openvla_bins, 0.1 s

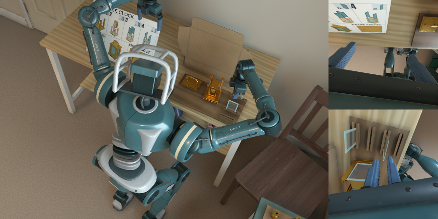R 349 -74 1571, -3 54 84, -5 84 -55, 16. L -72 -426 1563, -4 56 83, 78 53 -32, 110. Base. Camera 1401, 4 -56 -83

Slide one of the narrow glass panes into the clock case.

128 133 133 128 140 146 37 128 128 128 128 128 128 255 128 128 128
